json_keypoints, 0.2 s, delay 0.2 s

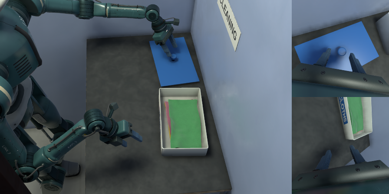R 481 -169 121, 55 12 -83, 83 3 56, 59. L 641 363 71, 46 -22 -86, -41 -91 1, 59. Base. Camera 549 -780 1206, -2 60 -80, 100 3 0
{"right": {"points": [415.5, -183.3, 220.2, 448.6, -170.3, 98.9, 514.3, -168.2, 142.9]}, "left": {"points": [585.5, 389.6, 174.2, 624.5, 327.0, 71.7, 657.2, 398.8, 70.6]}, "base": [0.0, 0.0, 0.000]}

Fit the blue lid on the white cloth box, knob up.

{"right": {"points": [416.4, -183.1, 220.5, 449.1, -170.1, 99.1, 514.9, -168.1, 142.9]}, "left": {"points": [598.7, 376.1, 137.0, 637.7, 313.3, 34.5, 670.4, 385.2, 33.4]}, "base": [0.0, -0.1, 0.000]}
